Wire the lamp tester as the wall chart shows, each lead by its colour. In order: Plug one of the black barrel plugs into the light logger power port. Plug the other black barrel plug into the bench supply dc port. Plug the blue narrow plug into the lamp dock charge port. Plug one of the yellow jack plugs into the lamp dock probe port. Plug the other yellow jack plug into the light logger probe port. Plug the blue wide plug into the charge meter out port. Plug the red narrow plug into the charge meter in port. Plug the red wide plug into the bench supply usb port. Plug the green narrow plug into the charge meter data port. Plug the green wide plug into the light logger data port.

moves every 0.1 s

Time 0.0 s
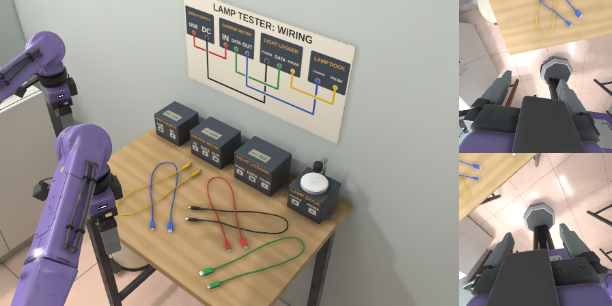C541 R437690401500600500545500411094e430653320 L394695498499600500545501411094e364646419

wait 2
R502500500501501499500
R506499501502503497500
R511499502504505495500
R516498503505507493500
R520497504507510491500
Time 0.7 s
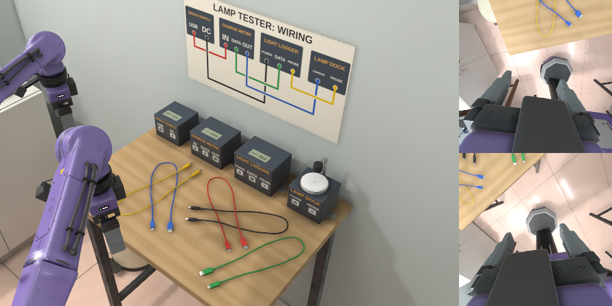C541 R441690402506600504540501408094e430653318 L394695498500600500545501411094e364646419

R524495506510512489500
R527493507513513488500
R530490508515514487500
R533487508518516486500
R534483510521517486500e502500482
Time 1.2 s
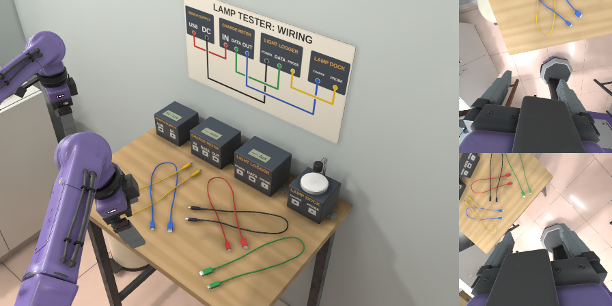C541 R454686405527594520521514403094e431654313 L394695498500600500545500411094e364646419

R534478511525517487500e502500480
R533472511528516487500e502501479
R531466512531515488500e503502477
R527462512534513490500e503503476
R522457512537511492500e503504474
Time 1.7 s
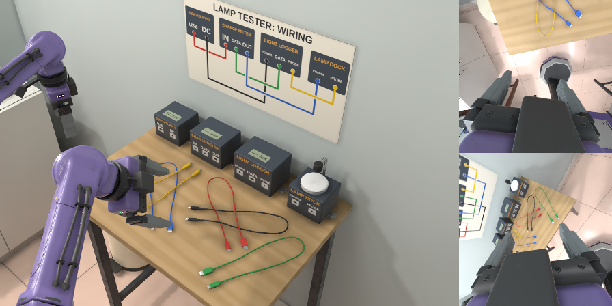C541 R469673410553571547503553415094e432654303 L394695498500600500545500411094e364646419

R515453510540508494500e502505473
R508449509542503496500e502507472
R500448508542498497500e503508472
R494449507541492497500e504510473
R490455507536485494500e505512475
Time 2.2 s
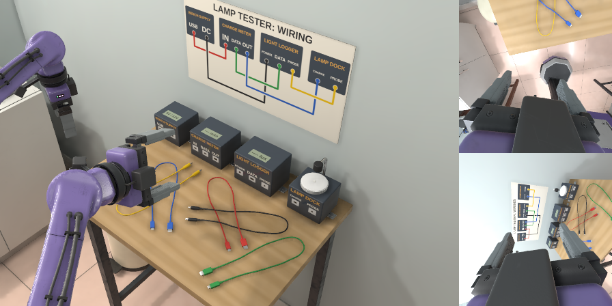C541 R472650414559526576506593464094e433657291 L394695498500600500545500411094e364646419

R488469508528479490500e507514479
R486487508519476484500e508515483
R482503506510474480500e508514485
R478517500503473479500e505513484
R475529492496472480500e501511482
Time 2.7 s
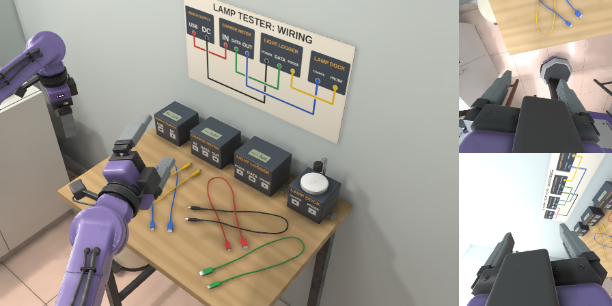C541 R465644417528491596536593498094e435663283 L395695498499600500545500411094e364646419

R473543484489472482500e498509480
R475555476483473484500e495507479
R479567469476476486500e494507479
R485578462471479488500e494508480
R491585455467482490500e494508481
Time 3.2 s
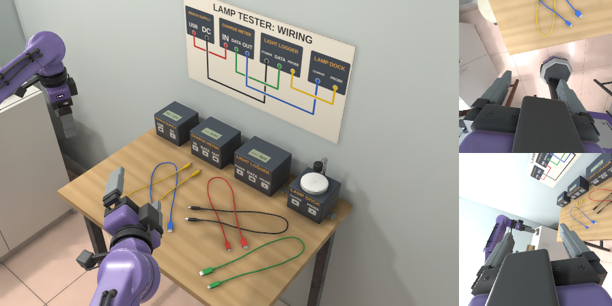C541 R454670406488517598558581493094e433667273 L394695498500600500545500411094e364646420

R498588448464486491500e494508483
R505587441462489492500e494508484
R511583435461493492500e495508486
R516577432461496492500e495507487
R519569430462499492500e496507489
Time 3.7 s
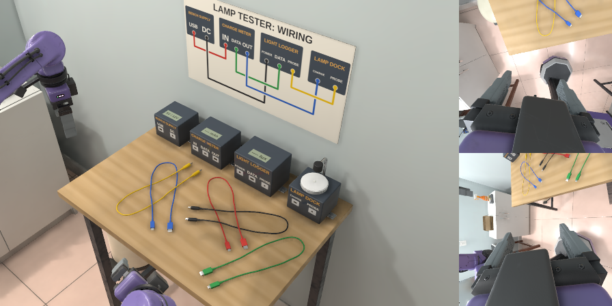C541 R456708379479568570569561461094e431672265 L394695498500600500545500411094e364646420

R521560430464501492500e496506490
R522551432466502492500e497506491
R522542436469503492500e497505493
R521534441472504492500e497505494
R519526447475504492500e497503495
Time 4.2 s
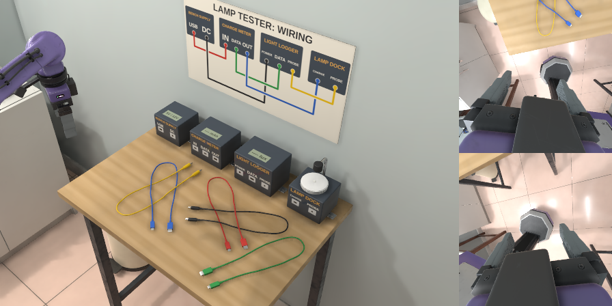C541 R464731349490595528572527436094e429676260 L394695498499600500545501411094e364646420

R517520454479503493500e498503496
R515514462483503494500e499503497
R512510470486502495500e499502498
R508507478489502496500e500501499
R505504486493501497500
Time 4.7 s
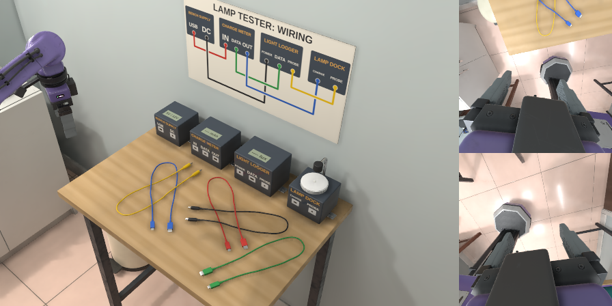C541 R470738332499600503570503428094e428678258 L394695498499600500545501411094e364646420

R502502493
hold
hold
hold
B502500503
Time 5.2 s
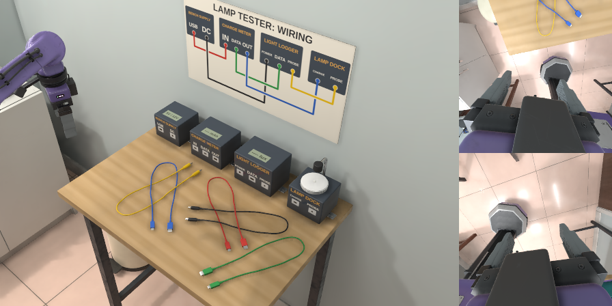C541 R471738330500600500570500428094e428678258 L394695498500600500545501411094e364646419

B510500515
B522501533
R503501503 L501502503 B533501549
R504502506 B539502556
B538502556
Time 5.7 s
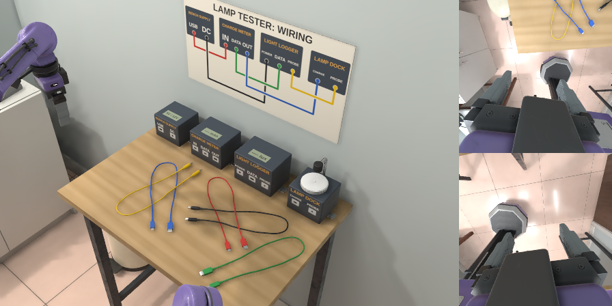C541 R487739358500600500580500440094e451678276 L385696512499600500558501419094e367646428

B531501547
B520501529
B510500512
R498498494 L499497495 B510500501
B521500498
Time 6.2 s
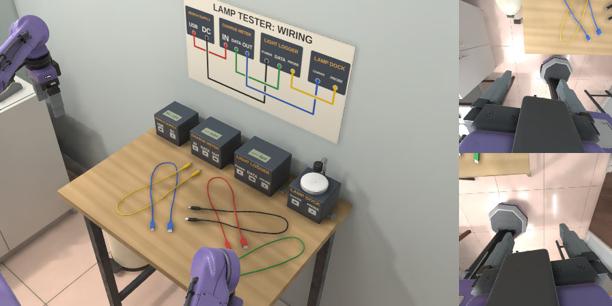C541 R493738372501600501584500446094e467678293 L380695518500600501564500423094e369646436

B535500500
B547500500
B556500501
B561500501
B562500501
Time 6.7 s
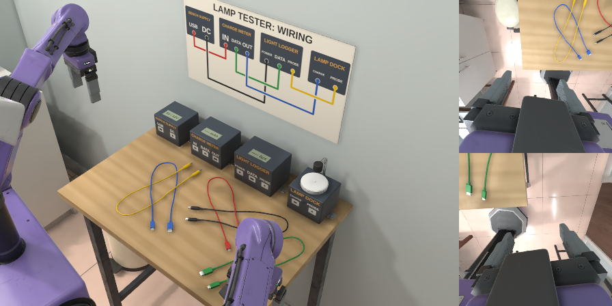C541 R515738391500600500584500446094e487678309 L403696537499600500564501423094e388646452

B559500500
B554500501
B546500501
B534500501
L497498498 B521500500
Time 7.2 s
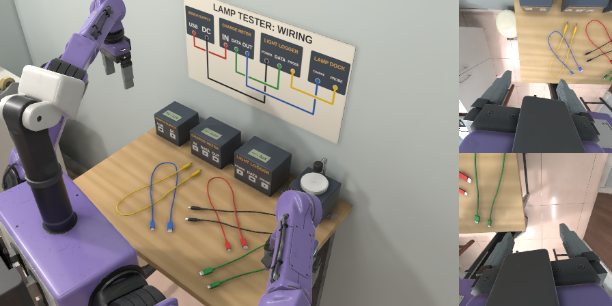C541 R534739408500600500584500446094e508678326 L422696554499600500564501423094e409646469

B510500502
B513500513
B526501531
R502501504 L501502504 B540502545
R505504509 B544502549
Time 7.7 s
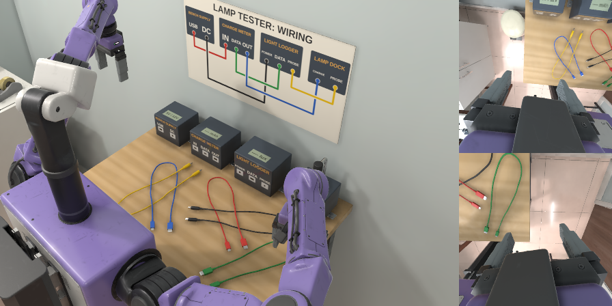C541 R542738429500600501589500455094e522678343 L415695562500600501572501430094e412646478

B539502542
B525501528
hold
R495496490 L495495490
hold
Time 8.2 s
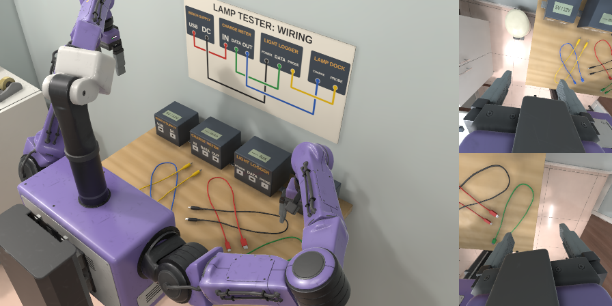C541 R546738444500600500592500461094e535678362 L411695569500600500576501435094e414646486

hold
hold
L502503505
hold
hold
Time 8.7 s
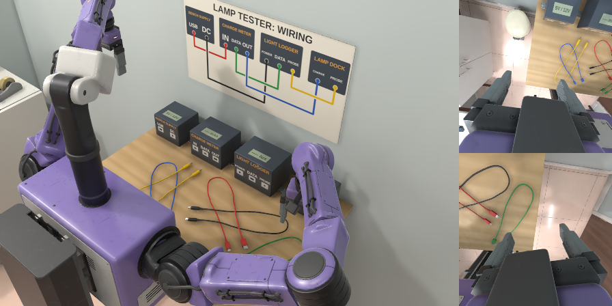C541 R547738445500600500592500461094e535678361 L411695570499600500576500435094e414646486

hold
hold
hold
hold
R487504506500494500460e505504506
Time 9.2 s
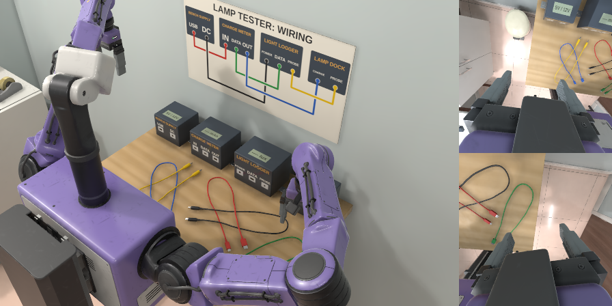C541 R547738445500600500592500461090e535678361 L411695570499600500576501435094e414646486

R473509513500487500460e509507513
R461515521500478500460e511505521
R456517526500472500471e508496528
R452518528500467500500e506491535
R450518528501464500500e503487539
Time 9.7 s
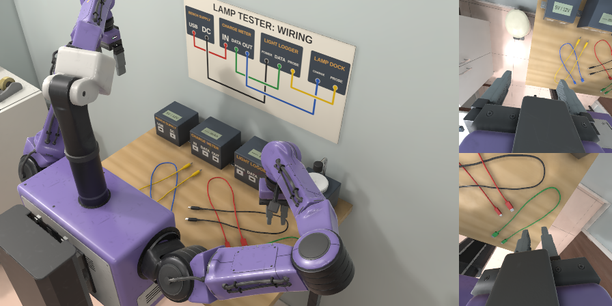C541 R529745455501600499600499500025e539678372 L411695570499600500576501435094e414646486

R449519527501461501500e501487543
R450518527501459501500e500490546
R450519527500458501500e500495550
R450519528501458501500e498500552
R450519528501458501500e496504554
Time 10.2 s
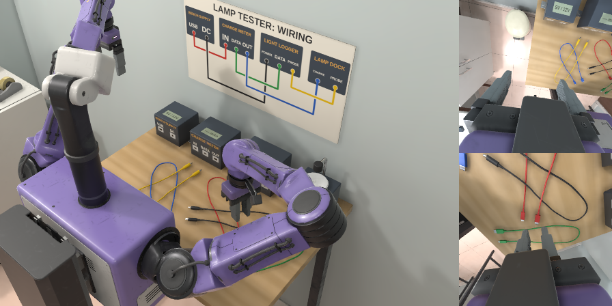C541 R506754469500600499580500560025e539673394 L411695569499600500576501435094e414646486

R450518528501458501500e494508554
R449518528501460501500e491510555
R449518528501462501500e487513555
R451518528501465501500e484515553
R452518526501469501500e481516550
